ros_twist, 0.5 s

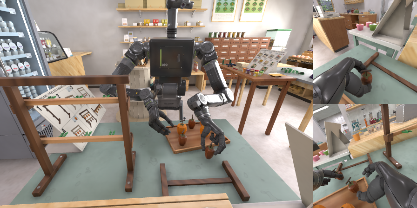R 483 -4 90, 26 77 -58, 95 -32 0, 51, tips 15 14 124, 24 79 126, 7 80 125, -10 40 66, -21 40 59. L 581 168 55, 52 -23 -82, -41 -91 0, 32, tips 15 -23 124, 23 -70 125, 6 -70 125, -10 -43 56, -22 -41 51. Base. Camera 1063 -20 491, -90 -7 -43, -8 100 -1

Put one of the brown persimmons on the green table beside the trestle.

right_twist: {linear: {x: -0.001, y: 0.001, z: 0.000}, angular: {x: 0.00, y: 0.00, z: 0.00}}
right_gripper: {position: 0.051}
right_thumb: {thumb_x: 0.000, thumb_y: 0.000, thumb_z: 0.000}
right_index: {index_x: 0.000, index_y: 0.000, index_z: 0.000}
right_middle: {middle_x: 0.000, middle_y: 0.000, middle_z: 0.000}
right_ring: {ring_x: 0.000, ring_y: 0.000, ring_z: 0.000}
right_little: {little_x: 0.000, little_y: 0.000, little_z: 0.000}
left_twist: {linear: {x: -0.002, y: 0.001, z: -0.031}, angular: {x: -0.01, y: -0.16, z: -0.08}}
left_gripper: {position: 0.017}
left_thumb: {thumb_x: 0.000, thumb_y: 0.000, thumb_z: 0.000}
left_index: {index_x: 0.000, index_y: 0.000, index_z: 0.000}
left_middle: {middle_x: 0.000, middle_y: 0.000, middle_z: 0.000}
left_ring: {ring_x: 0.000, ring_y: 0.000, ring_z: 0.000}
left_little: {little_x: 0.000, little_y: 0.000, little_z: 0.000}
cmd_vel: {linear: {x: 0.000, y: 0.000}, angular: {z: 0.000}}
